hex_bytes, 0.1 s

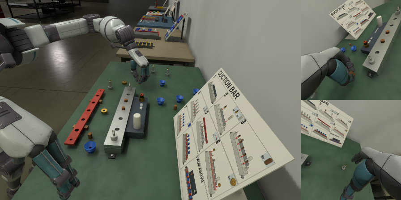R -202 316 210, 0 100 0, 92 0 -39, 119, tips 21 -14 152, 30 130 154, 6 130 155. L -40 428 874, 1 100 1, -83 0 56, 6, tips 22 -45 153, 34 -71 155, 9 -70 154. Base. Camera 497, 3 54 84, 100 -5 0

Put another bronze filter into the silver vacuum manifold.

8008008008008008000008008008008008008008008008008997E9718800800800FFF800800800800800800800800800800800800
